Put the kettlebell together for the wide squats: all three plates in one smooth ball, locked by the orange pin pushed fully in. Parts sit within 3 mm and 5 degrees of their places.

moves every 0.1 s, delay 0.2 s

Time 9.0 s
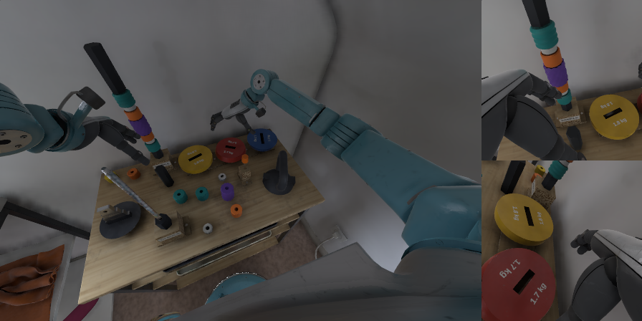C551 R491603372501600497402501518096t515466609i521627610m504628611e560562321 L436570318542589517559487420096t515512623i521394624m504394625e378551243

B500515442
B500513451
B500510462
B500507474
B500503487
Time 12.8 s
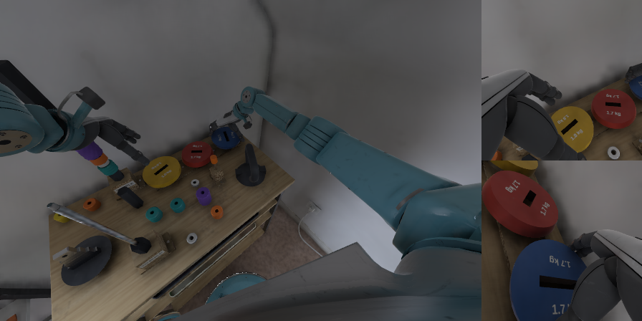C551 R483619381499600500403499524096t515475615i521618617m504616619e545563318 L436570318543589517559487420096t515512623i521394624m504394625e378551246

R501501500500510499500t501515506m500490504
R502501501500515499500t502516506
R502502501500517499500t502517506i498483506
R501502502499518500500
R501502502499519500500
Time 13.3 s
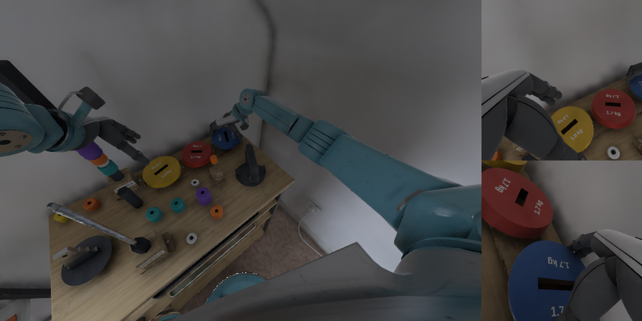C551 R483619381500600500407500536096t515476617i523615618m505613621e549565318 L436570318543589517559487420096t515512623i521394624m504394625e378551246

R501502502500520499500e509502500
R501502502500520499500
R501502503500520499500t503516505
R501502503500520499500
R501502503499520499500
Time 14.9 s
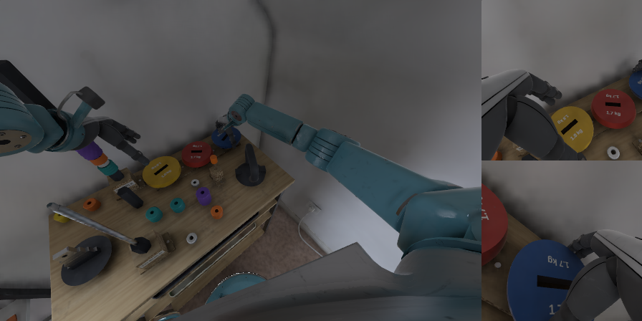C551 R483619382500600500446500584096t519476617i522619617m504615621e553569316 L436569318543589517559487420096t515512623i521394624m504394625e378551246

Rt497495497i500505496m500507495
R500500500t494491491i500510491m500511491
Rt494493494i500507494
Rt497498497
R500498500i499500500
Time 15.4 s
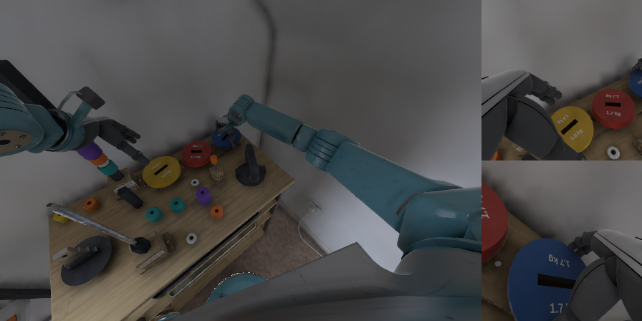C551 R483619382500600500446500584096t518469612i522624612m504622615e553569316 L436569318543589517559487420096t515512623i521394624m504394625e378551246

R500489500
R500478500
R500471500
R500471500
R500482500
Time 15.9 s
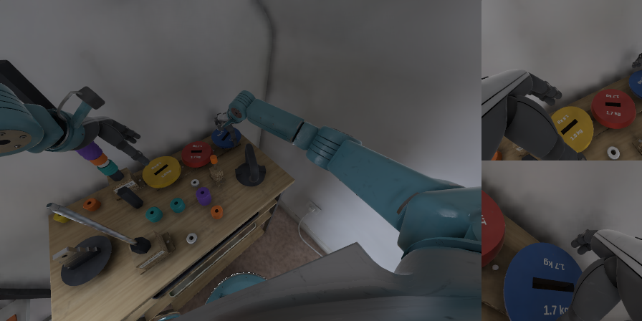C551 R483613382500600500446500584096t515466609i521627609m504627610e554567317 L436569318543589517559487420096t515512623i521394624m504394625e378551246

hold
R500500500
hold
hold
Lt517491502i501493497m500497500
Lt548461497i502480490m500484497
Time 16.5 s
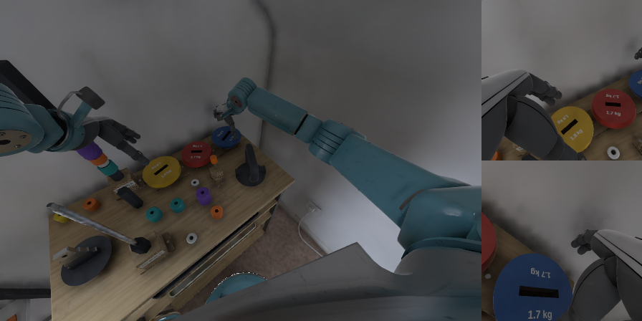C551 R483607382500600500446500584096t515467609i521627609m504627610e555565318 L436569318543589517559487420096t515512623i521394624m504394625e378551246

Lt559431479i504471482m500471491
Lt536413459i505470476m500463482
Lt497422456m500471481
Lt481452471
Lt484479488i500496496m500494494
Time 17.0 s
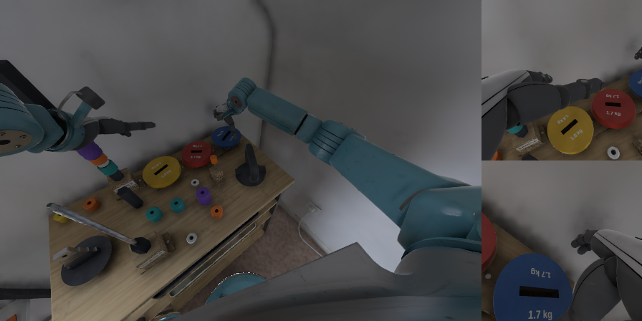C551 R483607382500600500446500584096t515467609i521627609m504627610e555565318 L436569318543589517559487420057t579432596i526363605m504357612e378551246

Lt491492495i499506504m500502501
Lt498499500i498528513m501520513
Lt502503503i497549509m501546515
Lt504506504i498548497m501554504
Lt503504503m500543494
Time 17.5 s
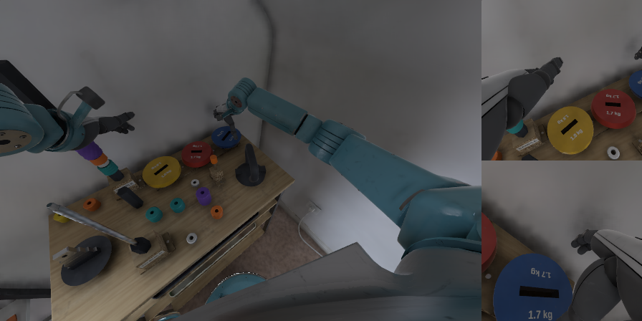C551 R483607382500600500446500584096t515467609i521627609m504627610e555565318 L436569318543589517559487420013t560399576i525380612m504362613e378551246

Lt502503501
Li500503498m500509497
Lt501501500m500503499
Ri500499501
Rt500502502i500497503m500499501
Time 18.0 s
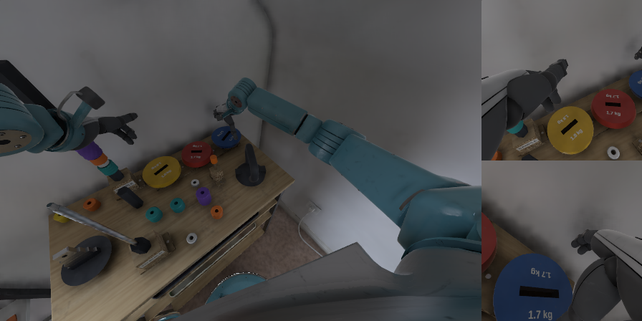C551 R483607382500600500446500584096t515467609i521627609m504627610e555565318 L436569318543589517559487420000t564404579i523419605m505416611e378551246

Rt501507507i500491509m500494506
Rt501514511i500484512m500488510
Rt498518511i500483511m500485511
Rt500514507i500486507m500488508
Rt500508503m500490505
hold
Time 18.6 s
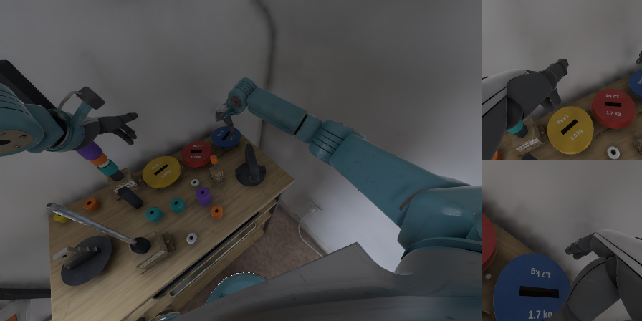C551 R483607382500600500446500584096t515480620i521613621m504616620e555565318 L436569318543589517559487420000t564404579i523419605m505416611e378551246

hold
R497490489500505504500t500507502i500498501m500496501 L503495509496504503500
R494480478501510509500t500513501i500492501m500491500 L506490518491508506500
R494476473503512512500t500516501i500489501m500488500 L509488522489510508500
R493477472504513512500t500512500i500491500m500488500e516509494 L509488523490511509500
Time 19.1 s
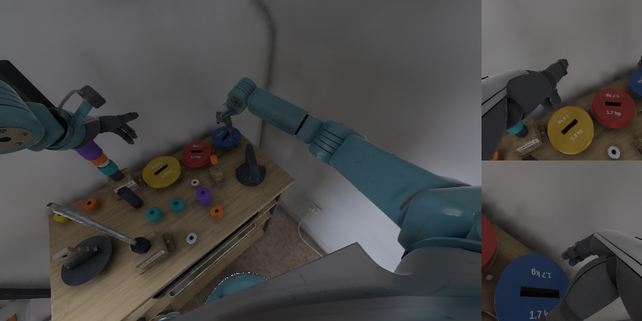C551 R483605380498600500449499586096t515489623i521605624m504606625e556566318 L436569320541590514557486419000t564404579i523419605m505416611e379550248

R492477471504513512500t500511500i501494499m500488500 L509488522490511509500
R492477472504513512500t500512500i501492499m500488500 L509488521491510509500
R493479473504513512500t500512500i500490500m500488500 L509489521491510509500
R492478473505513511500t500510500i500489500m500488500 L508489521492510510500
R492478472506512511500t500503500i500489500m500489500 L509489521492510510500
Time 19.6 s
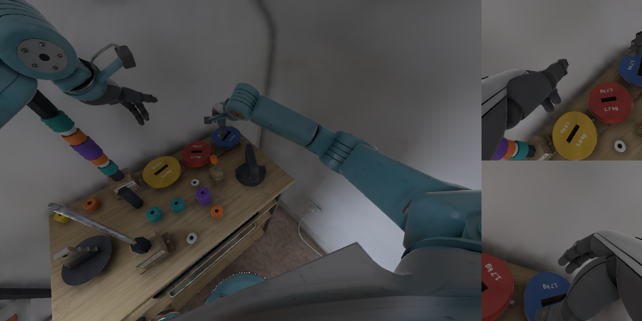C551 R478593366477597511472483595063t515510625i521590626m504587625e563571315 L440563331527596489544478413000t564404579i523419605m505416611e391540265

R491477471507512511500t500502500i500490500m500495500 L509488521493510510500
R491476470507513510500t500502500i500495500m500497500 L510488522493510510500e535473518
R490475469507513509500t500499500 L510488523494509510500e538470516
R490476469507511508500t500502500i500498500m500498500 L509488523495508510500e541474513
R491479472506509507500m500499500 L508489520496507508500
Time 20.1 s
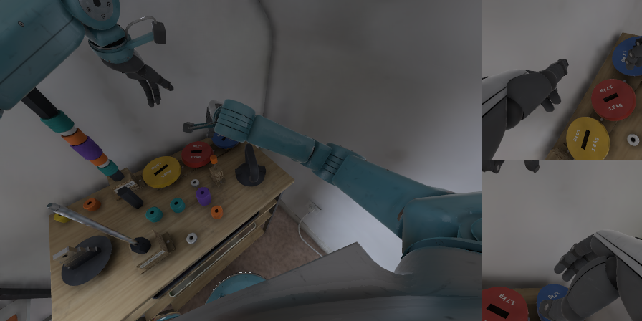C551 R473580351462588529500469595040t515519625i521574626m504574625e558578311 L444557341506595471532470410000t564404579i523419605m505416611e408528277

R495486484504506504500t500503500i500497500m500499500 L505493512498504505500
R498495494t500501500i500500499m500501500
Ri500501500e501497502 L499500501
Ri500501500
L500500500500500500500
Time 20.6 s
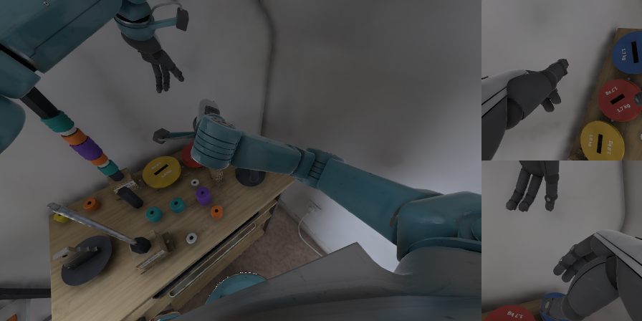C551 R470571340458581542517462591036t515521625i521572625m504572625e548578310 L447552349492593465526468409000t564404579i523419605m505416611e424519282

hold
hold
B500499501
B499492506
B497479515
B495465524
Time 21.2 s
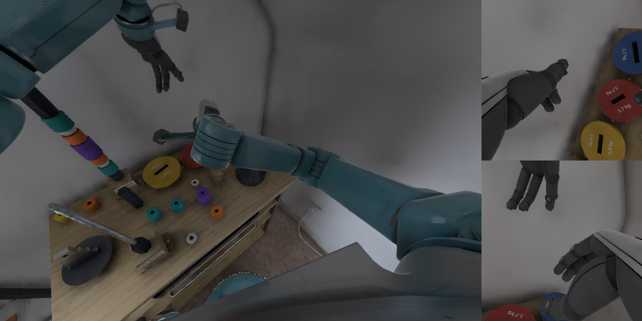C551 R470571341458581542516462591037t515521625i521572625m504573625e548578310 L447552349492593465526468409000t564404579i523419605m505416611e424519282

B494454532
B493447538
B493443541
B493444540
B493449537
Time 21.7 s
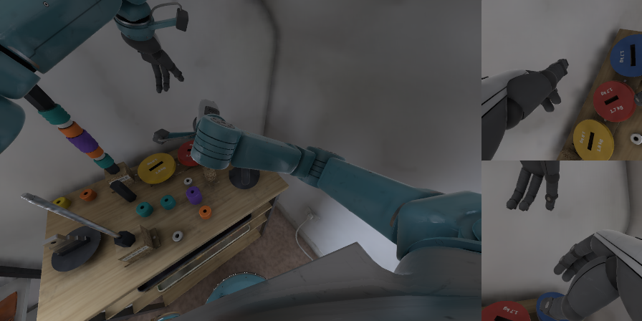C551 R470571341458581542516462591037t515521625i521572625m504573625e548578310 L447552349492593465526468409000t564404579i523419605m505416611e424519282

B494457531
L498500500 B496469523
B498483512
hold
hold
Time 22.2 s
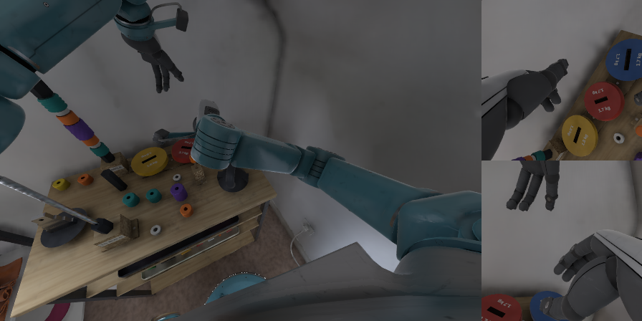C551 R469571341458581542516462591037t515521625i521572625m504573625e547578310 L447552349491593465526468409000t564404579i523419605m505416611e424519282

R499500500
hold
hold
hold
hold
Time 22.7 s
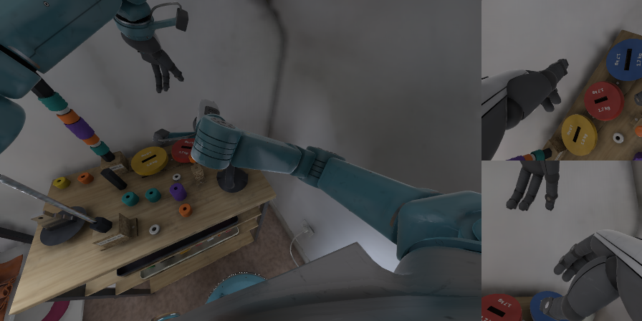C551 R470571341458581542516462591037t515521625i521572625m504573625e548578310 L447552349492593465526468409000t564404579i523419605m505416611e424519282

R510505513498501502500 L505509510501499497500
R519511526495503504500 L509519520503497495500
R526517534492504506500 L513528526505496492500e514506504
R528520536491505508500 L514533527506495490500e513508503
R527522536491506509500 L512537527508494488500
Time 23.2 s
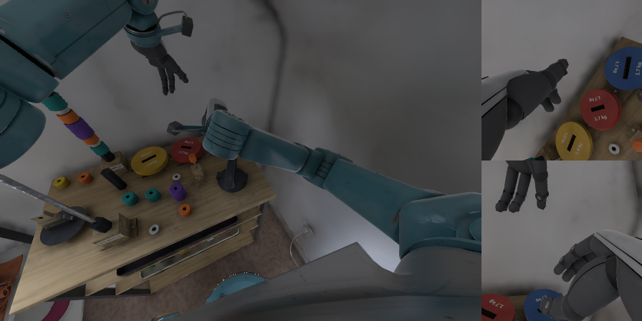C551 R475574348456581539520467592037t515521625i521572625m504573625e553579310 L449558355497594467527469409000t564404579i523419605m505416611e428521283

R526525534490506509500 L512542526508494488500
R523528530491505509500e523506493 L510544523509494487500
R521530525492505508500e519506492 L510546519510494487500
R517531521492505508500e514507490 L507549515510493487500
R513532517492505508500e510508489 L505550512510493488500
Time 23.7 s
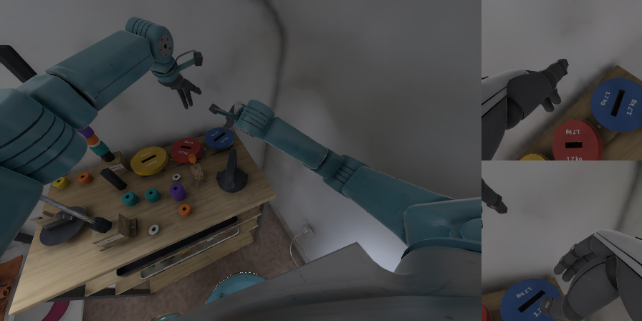C551 R488587365447579529533488594037t515521625i521572625m504573625e567583306 L457579368521596482531476408000t564404579i523419605m505416611e432531285

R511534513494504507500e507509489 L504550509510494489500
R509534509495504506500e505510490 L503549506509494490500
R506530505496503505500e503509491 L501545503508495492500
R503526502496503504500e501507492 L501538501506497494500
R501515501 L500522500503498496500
